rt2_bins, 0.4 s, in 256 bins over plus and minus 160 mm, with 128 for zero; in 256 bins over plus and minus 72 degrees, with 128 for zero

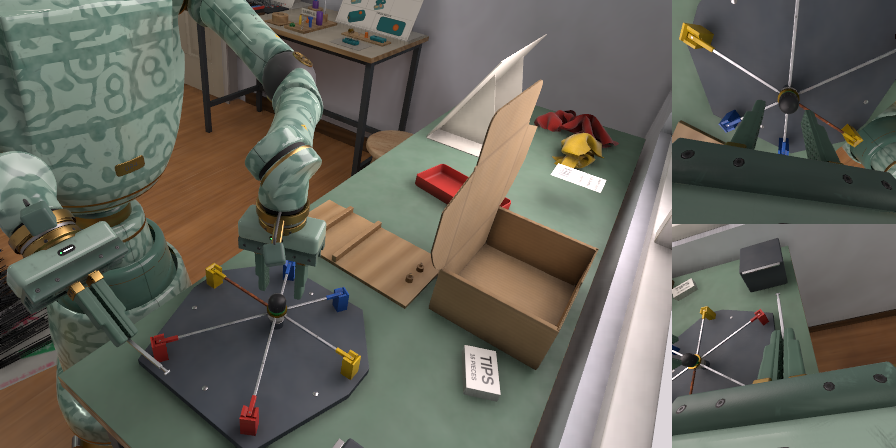R 495 -249 159, 82 0 -57, 0 -100 -1, 3. L 548 -30 104, 1 1 -100, -93 -35 -1, 44. Base. Camera 863 -413 596, -42 68 -60, 81 58 9

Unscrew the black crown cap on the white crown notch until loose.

0 128 128 128 128 128 128 255 128 127 127 128 128 128 152 128 128 128
